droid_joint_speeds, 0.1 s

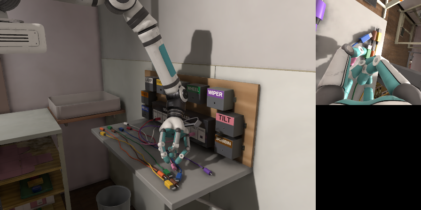R joints 14 85 70 136 -57 56, 493 -256 49, -45 -48 -75, -80 60 9, 18, tips 0 -21 147, -20 6 98, 10 13 147, -8 11 146, 9 3 130. Torso joints 970. Base. Camera 85 -833 415, 51 83 -24, 85 -53 -2

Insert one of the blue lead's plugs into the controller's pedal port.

[0.12, 0.09, -0.14, -0.06, 0.00, -0.08, 0.89, 0.000, 0.000, 0.000, 0.000, 0.000, 0.000, 0.000, 0.000, 0.000, 0.000, 0.000, 0.000, 0.000, 0.000, 0.000, 0.000, 0.000, 0.000, 0.00]
